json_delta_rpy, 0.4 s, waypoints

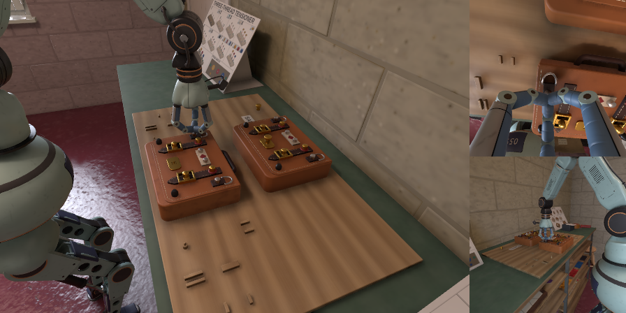R 357 -242 87, 0 0 -100, -66 -75 0, 0, tips 0 -6 132, 6 3 133, -5 3 132. Base. Camera 22 -775 503, 52 57 -63, 75 -66 3

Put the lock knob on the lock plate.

{"arm": {"position": {"x": 3.3, "y": 0.5, "z": 7.5}, "rotation": {"roll": 0.0, "pitch": 0.0, "yaw": 1.5}, "grip": 0.04, "thumb": {"thumb_x": 0.0, "thumb_y": 12.4, "thumb_z": -9.2}, "index": {"index_x": -17.7, "index_y": -9.6, "index_z": -15.4}, "middle": {"middle_x": 16.0, "middle_y": -10.0, "middle_z": -15.0}}, "base": {"forward": -0.1, "left": 0.0, "turn_left": 0.0}}
